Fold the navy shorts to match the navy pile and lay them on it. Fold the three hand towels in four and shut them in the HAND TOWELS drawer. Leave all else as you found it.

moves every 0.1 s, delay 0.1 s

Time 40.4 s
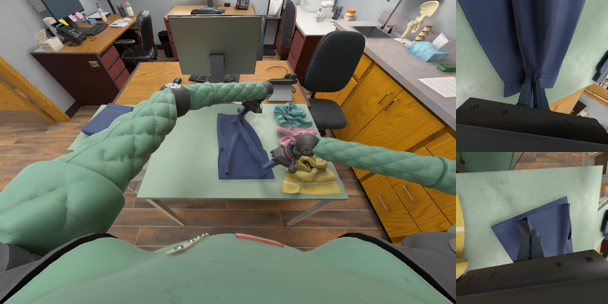C555 R546660340440580500420440500002e683588277 L519663436442581500419442500007e452583364 E500554

R499498498
hold
hold
hold
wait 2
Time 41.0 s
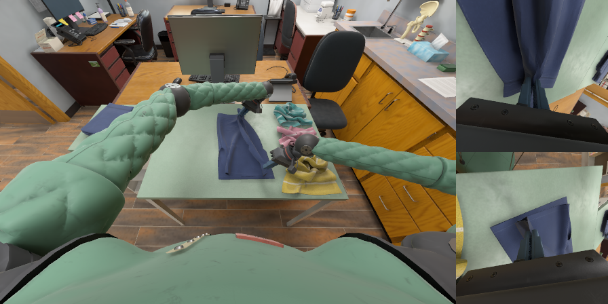C555 R545660340440580500420440500002e683588277 L519663436442581500419442500007e452583364 E500554

hold
R500502498 L499501498
R502506498500500499500 L500503498500500499500
R504511497500500498500 L502506498
R506514496500501497500 L503507498500500498500
R506515496500501497500 L503508497500501498500
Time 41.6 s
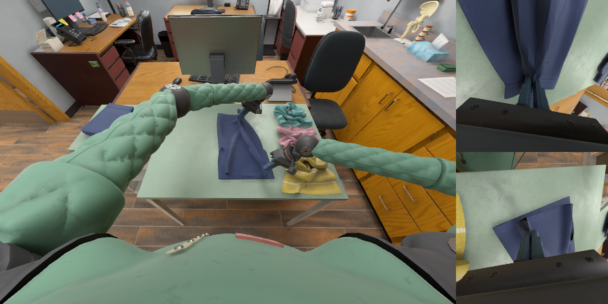C555 R547663340441581500419441500002e684588277 L519665436442582500418442500007e452584363 E500554

R506513496501500497500 L502507498500500498500
R504510496 L502505498500500498500
R503507497500500498500 L501503498
R501503498
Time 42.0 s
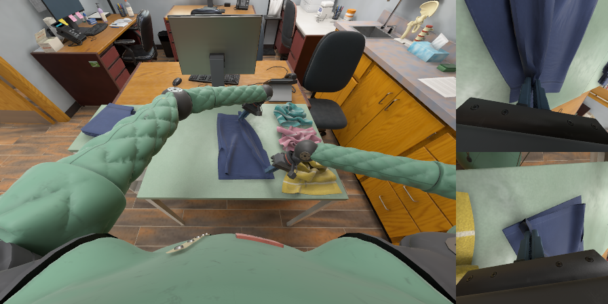C555 R549669339444583501417444500002e684589276 L521669435445583500417445500007e453586363 E500554

hold
hold
R499499499500500498510 L499499499501500498500
R499499499500500497511 L499499499501500496506
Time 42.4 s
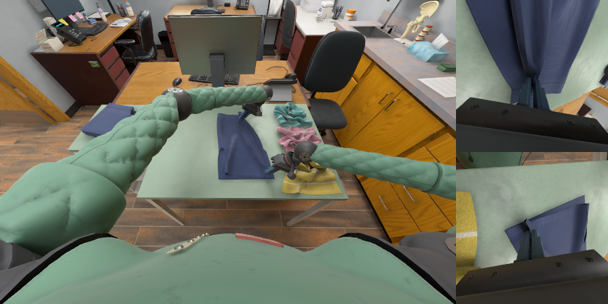C555 R550670339446584500416446500002e683590276 L521669435445584500416445500007e453586362 E500554

R498499498500500495500 L499499499500500494500
R499499499500500494507 L499499499500500494514
R499500499500500494500 L499499499500500494500
R500500500500500494504 L499499499500500493503
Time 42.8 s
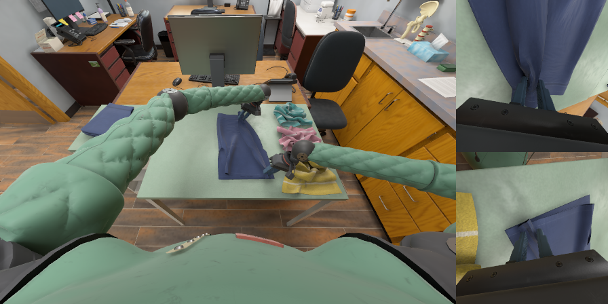C555 R550670339452588500412452500020e682591278 L521670435452588501412452500021e449587363 E500554

R500499499500500495500 L499499499500500494500
R499499499500500496500
L500498499500500498500
hold
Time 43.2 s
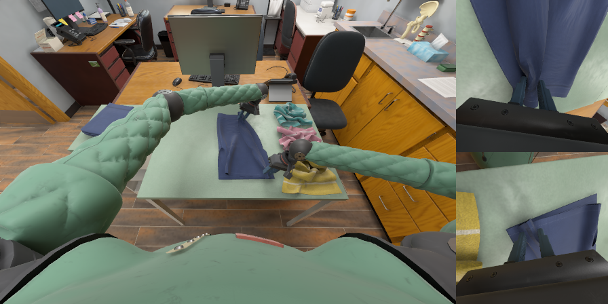C555 R550670339457590500410457500024e681592280 L521670435458591500409458500024e445588363 E500554

hold
hold
R500499499500500499500
R503500500500500496500 L503500498500500497500
R506501500500500493500 L507501498500500494500
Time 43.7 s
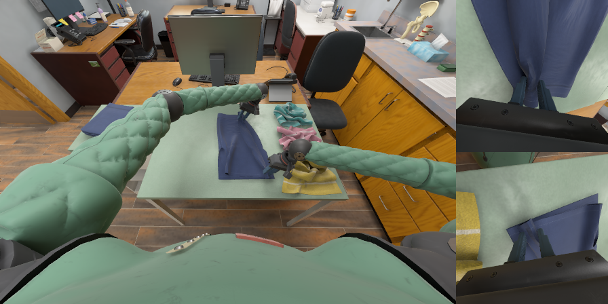C555 R550670339458591500409458500024e681592280 L522670435459591500409459500024e444588363 E500554

R511502501500499490500 L513502497500500490500e505505498
R515502501500499487500 L518502496500501487500
R519501502500500485500e496497513 L523501496500501486500
R521500502500500485500 L526500495500500487500
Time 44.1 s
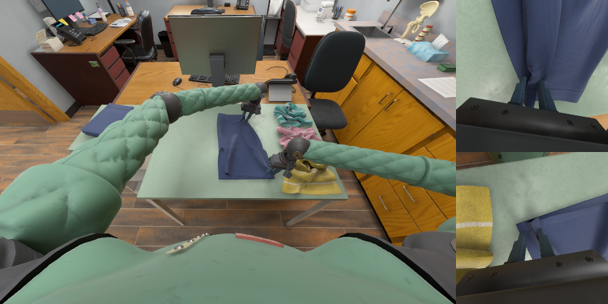C555 R556672339473596500404473500024e680592283 L528671434473596501404473501024e442589362 E500554

R523498501500500486500 L530498494500500488500
R524495501500500487504 L531496494500500489505
R519492501500500490500 L522494493500500492500
R511490503500500493507 L511492493500500494510
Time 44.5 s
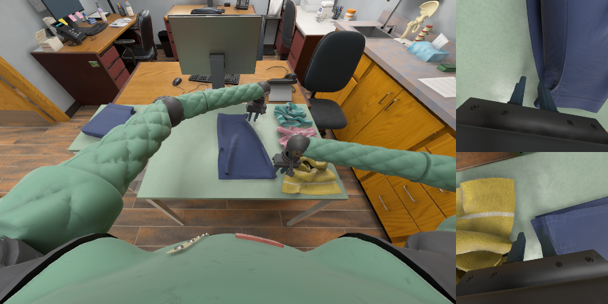C555 R566671340492600500400492500028e680590285 L541671433489599500401489501029e443593361 E500554

R506487503500500496500 L503487494500500496500
R504483503500500497506 L500483494500500497506e500495502
R504477504 L500477493500500497500e498492503
R503473504500500498507 L500473493500500497507
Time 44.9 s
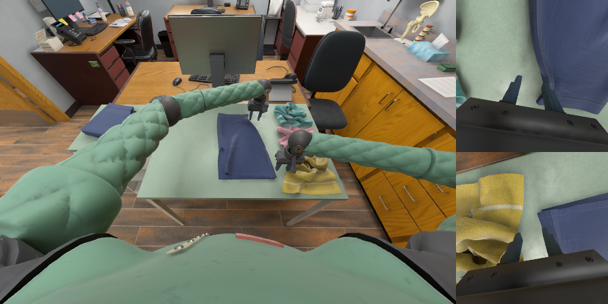C555 R569665342497600500400497500041e680587286 L542665430494600500400494501041e441593361 E500554

R503469505 L501469492500500497500
R502466505500500499505 L500466492500500498505
R501466505500500499500 L500465493500500498500
R500468504500500498500e499489508 L500467494500500498500e500488503
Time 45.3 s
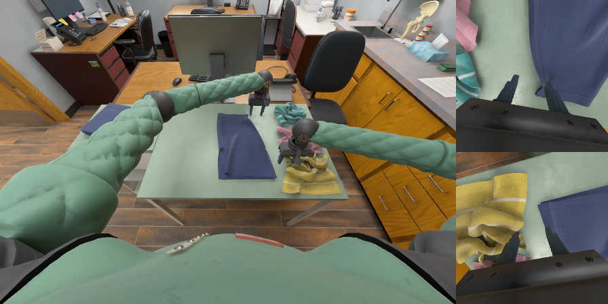C555 R570652344499600500400499500053e681583287 L543653428498600500400498501053e436589362 E500554

R499475503 L499474495
R499481502 L499480496500500499500
R499490500 L499490497
L499495498499500499503
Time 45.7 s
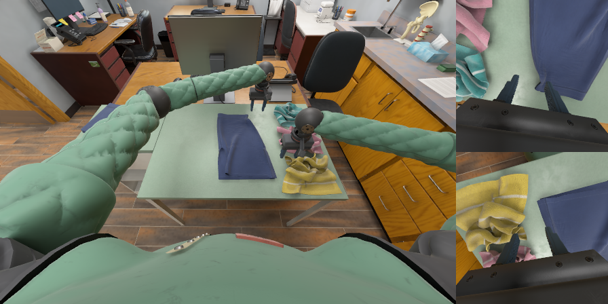C555 R570644346500600500400500500053e682579289 L543644426500600501400500501053e433585363 E500554

hold
L499499499500500500500
R499499499
hold
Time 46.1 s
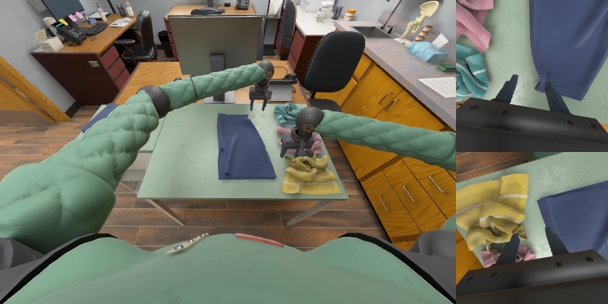C555 R570643346500600500400500500053e682579289 L543644426500600500400500501056e432585363 E500554

hold
R496498503500497500503 L495498495500503500500
R494499507500493500507 L489498490500507500504
R491499512500489500500 L483499485500511500500
R489500514500487499509 L479500482500513500507
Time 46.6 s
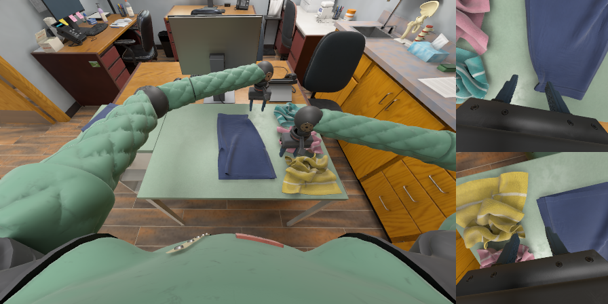C555 R569644348500600500400500495054e680580291 L541643424500600500400500505056e430585363 E500554

R487500516500484500500 L477500480500515500500
R486501517500483500504 L476501479500517500504e478501497
R487502517500483500500 L477502479500517500500e479500497
R487503517500483500503 L477502479500517500504e479501496
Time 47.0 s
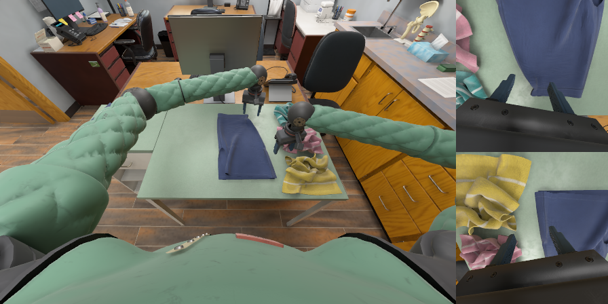C555 R565644354500600500403500474067e677582298 L533644416500600500404500526067e419585361 E500554

R487503516501482500500 L478503479499518500500e479502495
R488504515501483500504 L479504480499518500504
R488505515500483500500e486503519 L480504481500517500500
R488505515500483500504 L480505482500517500503
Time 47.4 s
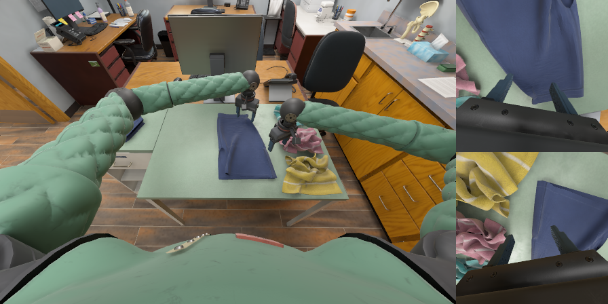C555 R560646362500600500413500450074e672584305 L524646408500600500414500550075e407584359 E500554

R487505515500483500500 L481506482500517500500
R488507514500483500504 L481507482499517500504
R488507513501483500500 L482506483500517500500
R489507513501483500503 L484507484500517500504
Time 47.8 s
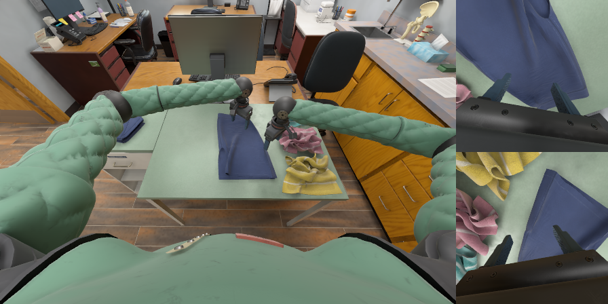C555 R555649368500600499428500430082e667585311 L516649401500600500429500570082e398585356 E500554

R489508512500483500500 L484508484500517500500
R489509512500483500504 L484509485500517500503
R489509512500483500500 L484509485500517500500
R488509512501483500504 L486509485499517500504e490500496
